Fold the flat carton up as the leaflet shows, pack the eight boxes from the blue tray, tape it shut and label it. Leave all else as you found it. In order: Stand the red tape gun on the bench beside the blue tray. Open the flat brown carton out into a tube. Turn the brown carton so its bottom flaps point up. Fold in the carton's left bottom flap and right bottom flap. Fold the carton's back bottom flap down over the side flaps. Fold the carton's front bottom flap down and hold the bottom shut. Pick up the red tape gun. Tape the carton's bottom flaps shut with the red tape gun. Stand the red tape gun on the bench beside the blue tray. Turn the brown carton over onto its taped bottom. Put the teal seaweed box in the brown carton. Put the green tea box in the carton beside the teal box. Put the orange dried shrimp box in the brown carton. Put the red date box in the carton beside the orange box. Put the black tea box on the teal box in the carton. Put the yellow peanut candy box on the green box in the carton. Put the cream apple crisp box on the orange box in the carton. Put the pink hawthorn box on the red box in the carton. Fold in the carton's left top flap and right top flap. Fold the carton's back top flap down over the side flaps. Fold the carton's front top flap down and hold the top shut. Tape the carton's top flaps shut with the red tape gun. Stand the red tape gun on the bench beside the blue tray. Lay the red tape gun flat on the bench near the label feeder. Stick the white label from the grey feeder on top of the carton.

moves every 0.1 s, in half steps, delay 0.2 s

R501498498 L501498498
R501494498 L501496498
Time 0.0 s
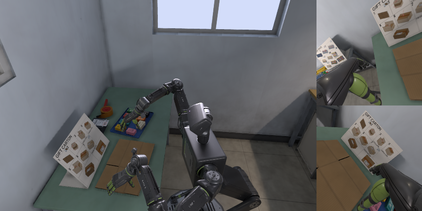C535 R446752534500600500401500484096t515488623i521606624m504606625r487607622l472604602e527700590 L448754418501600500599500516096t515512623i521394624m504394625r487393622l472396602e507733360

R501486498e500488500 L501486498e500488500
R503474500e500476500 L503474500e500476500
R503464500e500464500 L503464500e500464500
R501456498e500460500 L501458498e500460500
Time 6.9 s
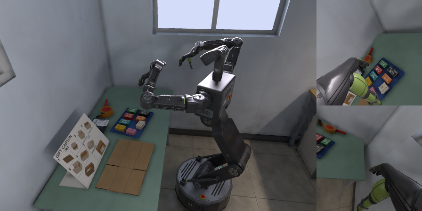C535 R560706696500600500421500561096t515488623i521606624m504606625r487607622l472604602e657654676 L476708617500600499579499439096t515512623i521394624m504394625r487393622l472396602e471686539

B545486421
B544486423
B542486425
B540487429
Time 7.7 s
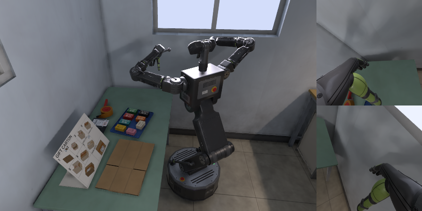C535 R603706733500600500456500590096t515488623i521606624m504606625r487607622l472604602e681654671 L492708698500600499545499410096t515512623i521394624m504394625r487393622l472396602e454686629

B519495466
B513497476
B508498486
hold
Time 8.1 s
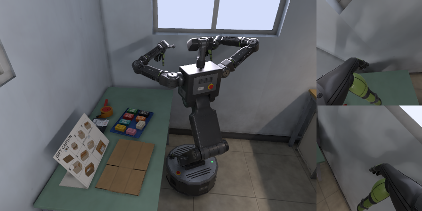C535 R616706740500600500467500594096t515488623i521606624m504606625r487607622l472604602e686654669 L503708719499600499533499406096t515512623i521394624m504394625r487393622l472396602e455686651

L498498496
hold
hold
hold
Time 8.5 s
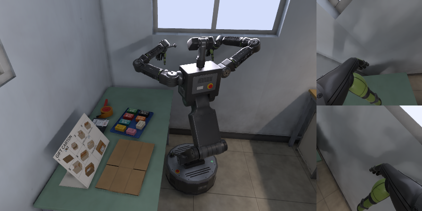C535 R618706740500600500468500595096t515488623i521606624m504606625r487607622l472604602e686654669 L504708720500600499532500405096t515512623i521394624m504394625r487393622l472396602e456686652

L462518486500490500500t500497501i500503501m500504500r500504500l500502501
L427536469500480500500t500489501i500512501m500512500r500512500l500509505
L410542461500476500500t500488501m500512500r500512500
L410542461500476500500t500487500i500512500m500512500r500512500
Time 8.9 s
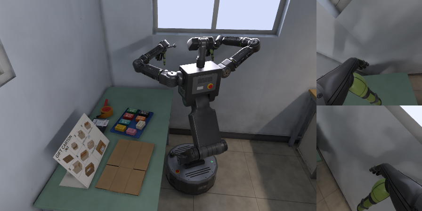C535 R618706741500600500468500595096t515488623i521606624m504606625r487607622l472604602e686654669 L499711719499600499537499407096t515511624i521396625m504396625r488395622l472397603e452689647

L413544463500476500500t500489500i500510500m500512500r500512500l501511503
L415542467500476500500t500488500i500512500m500512500r500512500l501511502
L415542467500474500500t500486500i500511500m500512500r500512500l500512501e478510434
L415542464502476501500t500498500i500499500m500500499r500505500l500504499e481510429
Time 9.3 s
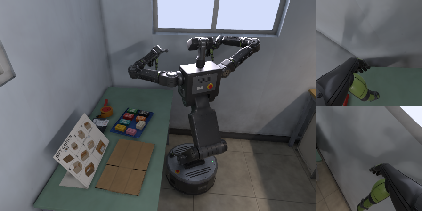C535 R618705740500600500468500595096t515488623i521606624m504606625r487607622l472604602e686654669 L480721711500600499553499415067t515495624i521412626m504412625r488412622l473410609e445695633

L413542463502476501500t500488499i500505500m500503500r500505500l499504499
L415542464500476500500t500498500i500505500m500504500r500503500l500503500
L415544464500476500500t500497500i500504500m500505501r500503500
L415544464500476500500t500499500i500502500m500501500
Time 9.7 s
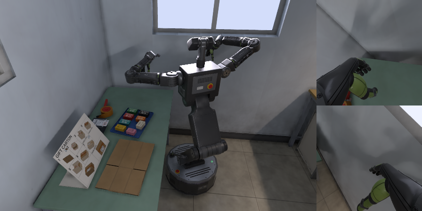C535 R618706740500600500468500595096t515488623i521606624m504606625r487607622l472604602e686654669 L461730704500600500568500427050t515484624i521419626m504418625r488421622l472419609e441697618

L415542464500476500500t501481496i500510498m500504499
L415542464499476502500t500499500i500502500m500501500
L415542464500474503500t500504500m500502500
L415542464502474501500
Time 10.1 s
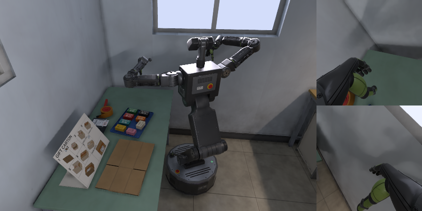C535 R618706740500600500468500595096t515488623i521606624m504606625r487607622l472604602e686654669 L442740698501600499580499440033t516474623i521427625m504423625r488423622l473421609e441699608

L418542464500476500500i500498500
L416542466500476500500
L416542466502476501500
L415540464502476501500
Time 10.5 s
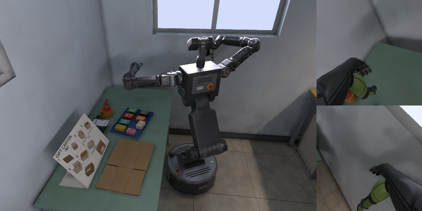C535 R618706740500600500468500595096t515488623i521606624m504606625r487607622l472604602e686654669 L423750691501600499590499456043t515482624i521424626m504424625r488423622l473421609e441700603

L416540463499476502500e500498497
L418542464499476502500
L418540467502476501500
L418542464502476501500
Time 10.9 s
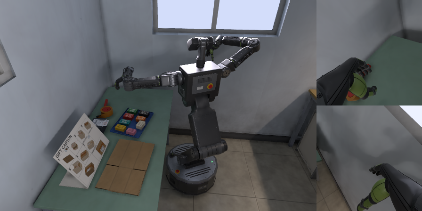C535 R618706740500600500468500595096t515488623i521606624m504606625r487607622l472604602e686654669 L404760683501600499596499473044t515483624i521424625m504424625r488423622l473421609e441701602

L418542464502476501500
L419542465499476502500
L418540467499476502500
L424538469502478501500
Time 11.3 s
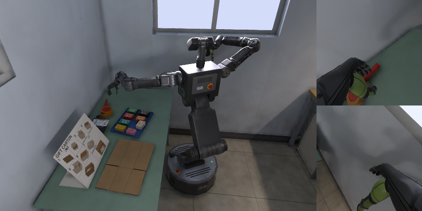C535 R618705740500600500468500595096t515488623i521606624m504606625r487607622l472604602e686654669 L385770676501600500600499491044t515483624i521424625m504424625r488423622l473421609e441705607

L454522480502486501500
L487504491
L501496498
hold
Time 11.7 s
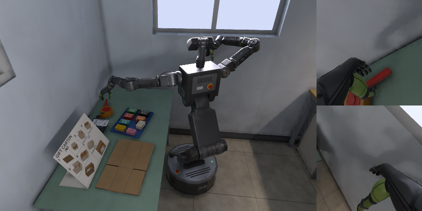C535 R617706740500600500468500595096t515488623i521606624m504606625r487607622l472604602e686654669 L372777672501600500600499504044t515483624i521424625m504424625r488423622l473421609e442708613

L502500501499498502500
L492522504499494502500
L485544505502492501500
L489548504502494501500
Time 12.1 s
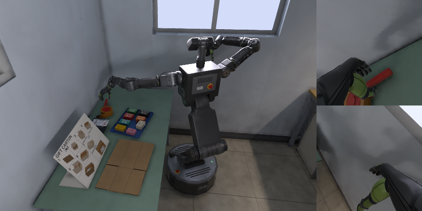C535 R618705740500600500468500595096t515488623i521606624m504606625r487607622l472604602e686654669 L371777672500600500600500506044t515483624i521424625m504424625r488423622l473421609e443710616

L497540500
L501534498
L503530497
L503518497
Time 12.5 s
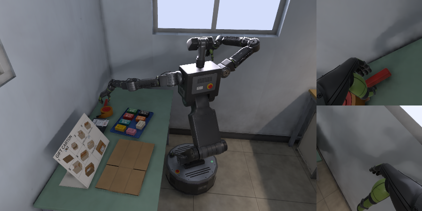C535 R618706740500600500468500595096t515488623i521606624m504606625r487607622l472604602e686654669 L369788673500600500600500509044t515483624i521424625m504424625r488423622l473421609e445715622

L501504498
hold
hold
hold
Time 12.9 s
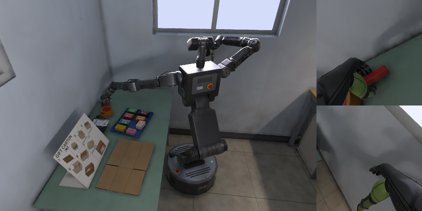C535 R618706740500600500468500595096t515488623i521606624m504606625r487607622l472604602e686654669 L369791672499600500600501509044t515483624i521424625m504424625r488423622l473421609e446717624

hold
L504494498
hold
hold
hold
